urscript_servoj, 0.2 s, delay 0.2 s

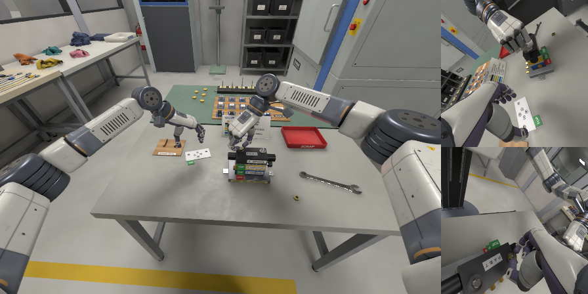R joints 90 30 -90 72 126 -82 -79, 562 -93 124, 0 0 -100, -47 88 0, 5, tips 18 32 106, 18 60 108, 6 44 66, -10 42 59, -22 40 54. L joints 73 33 -64 80 91 -71 -30, 622 94 111, 0 0 -100, -33 94 0, 70, tips 15 -4 125, 21 -90 126, 4 -90 125, -12 -90 122, -27 -91 109. Torso joints 558. Base. Head -2 43. Camera 132 -4 535, 73 -3 -68, -4 -100 0
servoj([1.5714, 0.5274, -1.5679, 1.2649, 2.2019, -1.4230, -1.3752]) # right
rq_move(242) # right
set_thumb([0.018, 0.032, 0.106]) # right
set_index([0.018, 0.060, 0.108]) # right
set_middle([0.006, 0.044, 0.066]) # right
set_ring([-0.010, 0.042, 0.059]) # right
set_little([-0.022, 0.040, 0.054]) # right
servoj([1.2750, 0.5674, -1.1234, 1.3899, 1.5798, -1.2308, -0.5201]) # left
rq_move(68) # left
set_thumb([0.015, -0.004, 0.125]) # left
set_index([0.021, -0.090, 0.126]) # left
set_middle([0.004, -0.090, 0.125]) # left
set_ring([-0.012, -0.090, 0.122]) # left
set_little([-0.027, -0.091, 0.109]) # left
set_torso([0.558])
set_base([0.000, 0.000, 0.0000])
set_head([-0.0429, 0.7494])

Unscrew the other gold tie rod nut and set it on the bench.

servoj([1.6036, 0.2242, -1.6312, 0.9128, 2.1378, -1.9651, -2.2096]) # right
rq_move(255) # right
set_thumb([0.017, 0.037, 0.103]) # right
set_index([0.019, 0.054, 0.106]) # right
set_middle([0.006, 0.045, 0.063]) # right
set_ring([-0.010, 0.042, 0.058]) # right
set_little([-0.021, 0.041, 0.052]) # right
servoj([1.2802, 0.5662, -1.1216, 1.3873, 1.5832, -1.2359, -0.5193]) # left
set_thumb([0.015, -0.004, 0.124]) # left
set_little([-0.027, -0.092, 0.108]) # left
set_torso([0.554])
